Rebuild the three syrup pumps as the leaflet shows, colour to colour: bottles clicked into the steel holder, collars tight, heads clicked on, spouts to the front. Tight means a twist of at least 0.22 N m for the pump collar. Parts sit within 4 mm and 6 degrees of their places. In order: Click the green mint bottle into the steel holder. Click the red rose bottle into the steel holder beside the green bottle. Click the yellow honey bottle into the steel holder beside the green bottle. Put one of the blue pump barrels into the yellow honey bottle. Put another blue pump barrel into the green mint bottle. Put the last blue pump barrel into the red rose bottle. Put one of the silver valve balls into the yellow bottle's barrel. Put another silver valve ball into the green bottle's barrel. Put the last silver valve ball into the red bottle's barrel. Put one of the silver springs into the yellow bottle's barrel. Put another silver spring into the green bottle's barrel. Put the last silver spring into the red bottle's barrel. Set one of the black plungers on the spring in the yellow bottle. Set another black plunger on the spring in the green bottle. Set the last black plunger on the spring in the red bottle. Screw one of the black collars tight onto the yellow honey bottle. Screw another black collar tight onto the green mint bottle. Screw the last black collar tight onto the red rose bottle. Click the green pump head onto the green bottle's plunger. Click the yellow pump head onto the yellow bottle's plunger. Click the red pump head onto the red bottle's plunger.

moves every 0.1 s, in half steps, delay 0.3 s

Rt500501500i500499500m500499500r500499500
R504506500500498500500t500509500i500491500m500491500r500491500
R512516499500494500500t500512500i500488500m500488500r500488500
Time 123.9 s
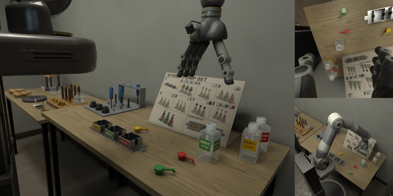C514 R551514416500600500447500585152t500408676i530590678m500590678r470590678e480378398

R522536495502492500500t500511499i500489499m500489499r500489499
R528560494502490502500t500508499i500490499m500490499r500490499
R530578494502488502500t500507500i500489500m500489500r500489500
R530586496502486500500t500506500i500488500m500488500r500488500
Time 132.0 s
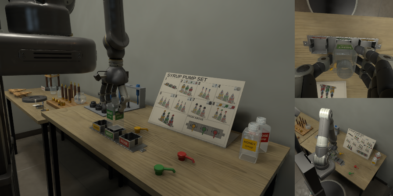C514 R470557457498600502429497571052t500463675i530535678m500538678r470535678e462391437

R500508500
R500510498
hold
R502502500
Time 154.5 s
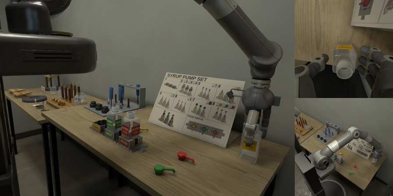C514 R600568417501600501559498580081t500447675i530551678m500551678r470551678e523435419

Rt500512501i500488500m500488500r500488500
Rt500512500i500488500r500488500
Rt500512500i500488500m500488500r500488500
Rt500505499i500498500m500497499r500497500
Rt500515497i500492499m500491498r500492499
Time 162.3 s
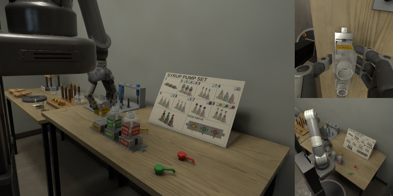C514 R451559476502600502571498571052t500462675i530535678m500538678r470535678e429398446

hold
hold
R500502498498500498500
R498506498
R498508500498498500500
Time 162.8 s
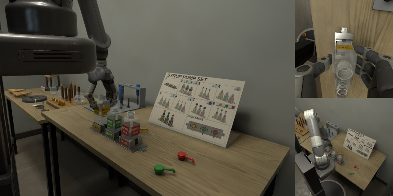C514 R451559476502600502571498571052t500462675i530535678m500538678r470535678e428398446

R502508500
R502508498500500500500
hold
hold
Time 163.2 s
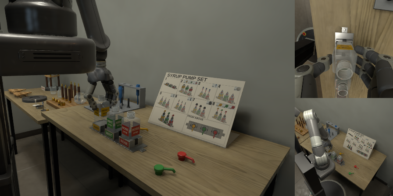C514 R451560476502600500570498571052t500462675i530535678m500538678r470535678e427399447

R500500500
hold
hold
R500516500
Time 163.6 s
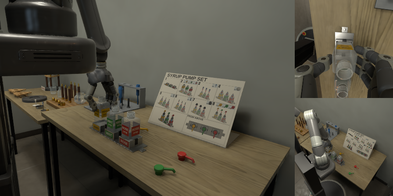C514 R451561476503600500570498571052t500462675i530535678m500538678r470535678e428400448

R500530498
R500530500
R500522500
R500518500
R500520498
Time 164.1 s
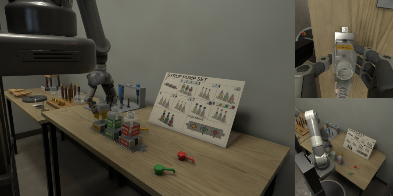C514 R451566475503600500570498571052t500462675i530535678m500538678r470535678e430403451

Rm500487498
hold
R498510498t500522495i500489498m500486498r500489498
R498504498
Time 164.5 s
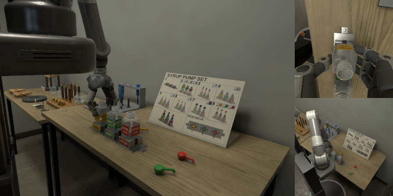C514 R451567476502600501570498571052t500462675i530535677m500538678r470535678e431404452

R500504498t500522494
R500504498
Rt500521495
hold
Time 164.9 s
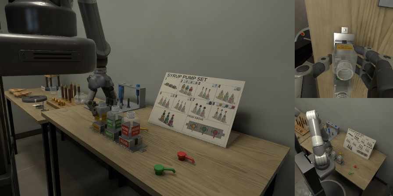C514 R451567476503600500570498571052t500463675i530535677m500538678r470535678e431404452

Rt500516496i500494499m500487498r500494499
Rt500509500i500501501m500495501r500504502
Rt500487507i500530506m500511504r500530505
Rt500460506i500567494m500533504r500567494
Rt500448500i500579479m500549499r500578479
R500500500i500557476m500540496r500556476
Rt500476494i500528483r500527483
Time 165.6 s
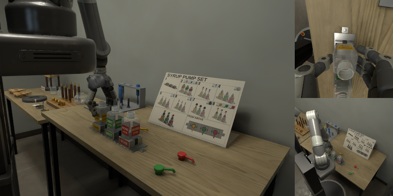C514 R451568476503600500570498571076t500451681i530565683m500550682r470566683e431404452

Rt500489496i500512491r500511491
hold
R500496500t500501498i500502498m500497499
R500480498t500510499m500489500
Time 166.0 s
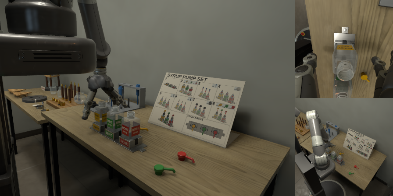C514 R451568476503600500570498571152t500411677i530623659m500589679r470623659e431404452

R500462498500498500500t500510499m500489499
R500438500500490500500t500510499m500489499
R500422500498480500500t500508500m500489500
R500426500498462500500t500507500m500488500
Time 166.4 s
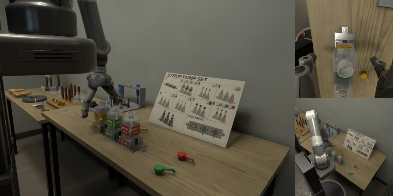C514 R451563476502600501570498572139t500418676i530624657m500580679r470621660e429401449

R500438500498446500500t500507500m500487500
R502450500498440502500t500507500m500488500
R502456500498440502500t500507500m500488500
R502462500498440500500t500508499m500488500e510478471
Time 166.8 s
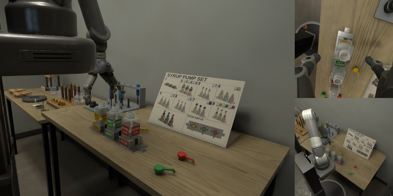C514 R450549476502600501553498585119t500425676i530625657m500568678r470621660e426392440

R500468500498440500500t500508500m500488500
R498474500498442500500t500509500m500488500
R500476500498442502500t500510500m500489500
R502478500498440502500t500510500m500495500
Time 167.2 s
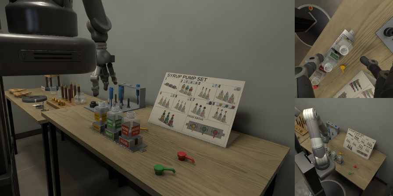C514 R451539475501600501502499600093t500434676i530625657m500551678r470621660e431384430

R502482500498444500500t500510500m500496500
R500498500500458500500t500509500
R498510500500474502500t500511500
R500510500500488500500t500502500m500495500
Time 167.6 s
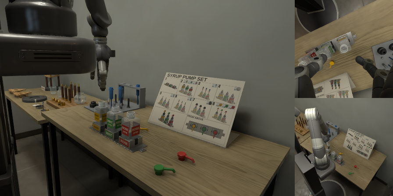C514 R451534475501600500458500591074t500445676i530625657m500542678r470621660e436381426

Rt500511499i500495504m500480496r500501499
R500500498500500500500t500505500i500501500m500501500r500504497
Rt500512498i500497502m500491498r500502498
Rt500501500i500502498m500511502r500504496
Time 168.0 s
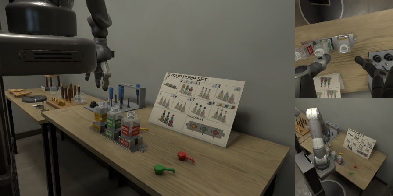C514 R451535476500600500447500585059t500453676i530624658m500535677r470621660e437381427

hold
Ri500503498 B500500496
B500500489
B500500481
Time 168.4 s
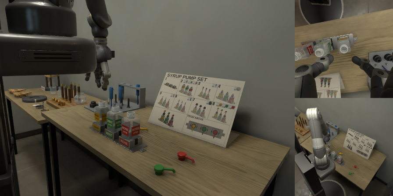C514 R451535475500600500447500585054t500459675i530623658m500537678r470624657e437381427

B500500473
B500500465
B500500459
R502498500 B500500453
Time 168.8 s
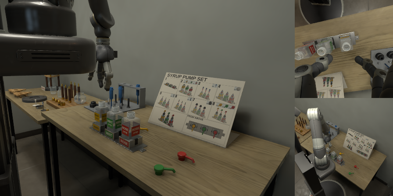C514 R456535474500600500451500587059t500458676i530625656m500540678r470625657e440381426

B500500446
B500500440
B500500435
B500500431
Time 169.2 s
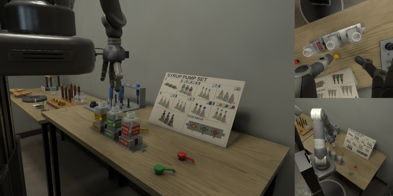C514 R471535469500600500464500593059t500458676i530625657m500540678r470625657e449381423

R500500498 B500500426
B500500423
B500500421
R500500500 B500500419
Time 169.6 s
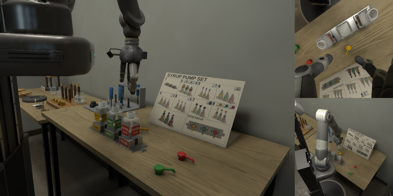C514 R492535457500600500485500599059t500458676i530625657m500540678r470625657e460381418

B500500419
B500500418
R500500498 B500500418
B500500419
